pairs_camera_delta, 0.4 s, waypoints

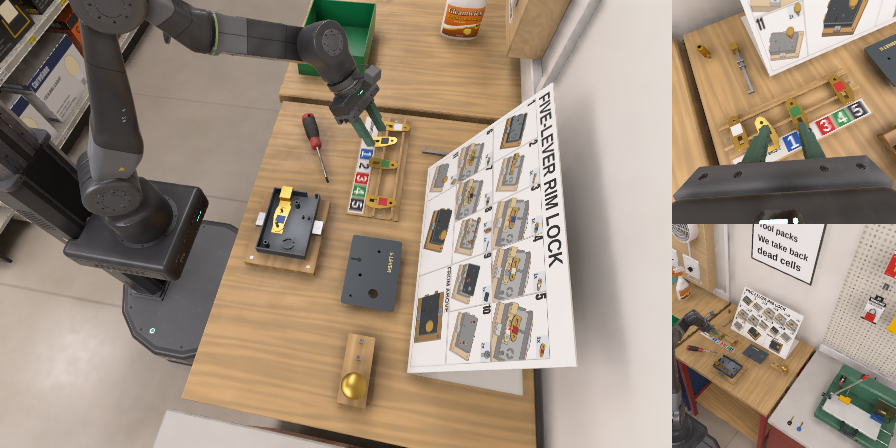R 87 -204 896, 50 64 58, -53 76 -39, 41. Base. Camera 1672, -4 -47 -88

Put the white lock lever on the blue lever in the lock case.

position x=+73 y=-54 z=+41 rotation rx=-0.4 ry=-10.3 rz=-19.6 | base forward=+0 left=+0 turn_left=+0.0
